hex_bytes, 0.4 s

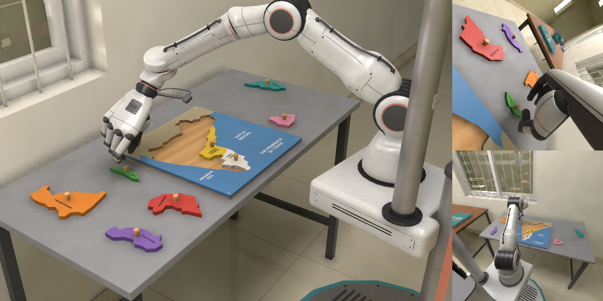R -302 806 1401, -31 94 13, -38 1 -93, 13, tips 24 42 154, 25 91 157, 9 62 106, -14 57 94, -30 56 84. Base. Camera 870, 0 49 87, 100 1 0

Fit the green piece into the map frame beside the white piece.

8118458D480B807819E6F800800800800800800800800800800800800800800800800800800
